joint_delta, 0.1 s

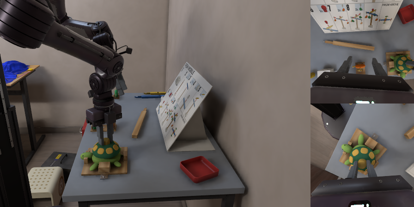R joints 64 3 -109 77 -64 -21 -167, 362 40 89, 0 0 -100, 49 87 0, 25. L joints -39 37 8 132 -47 -62 -94, 318 287 189, 35 9 -93, 24 -97 0, 61. Torso joints 911. Base. Camera 737 -636 524, -26 89 -36, 96 29 3

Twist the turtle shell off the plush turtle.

R548493464533508537521475 L500499501501497499502500 B500500500
